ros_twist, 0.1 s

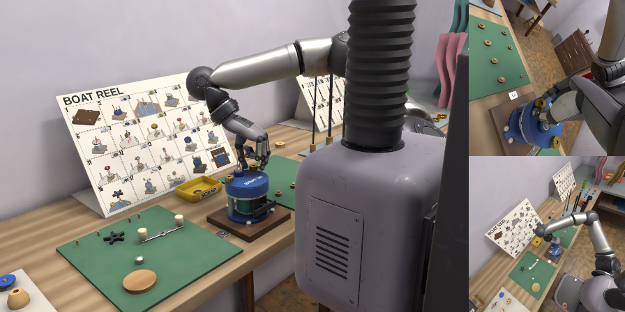R 399 -163 111, 0 0 -100, -90 -44 0, 14, tips 13 21 105, 13 58 105, 6 36 62, -8 34 55. Base. Camera -158 409 429, 69 -64 -35, -69 -72 -5

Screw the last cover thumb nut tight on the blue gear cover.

twist: {linear: {x: 0.000, y: 0.000, z: 0.000}, angular: {x: 0.00, y: 0.00, z: 0.00}}
gripper: {position: 0.009}
thumb: {thumb_x: -0.001, thumb_y: 0.062, thumb_z: 0.000}
index: {index_x: 0.008, index_y: -0.042, index_z: -0.001}
middle: {middle_x: 0.000, middle_y: 0.000, middle_z: 0.000}
ring: {ring_x: 0.000, ring_y: 0.000, ring_z: 0.000}
cmd_vel: {linear: {x: 0.000, y: 0.000}, angular: {z: 0.00}}
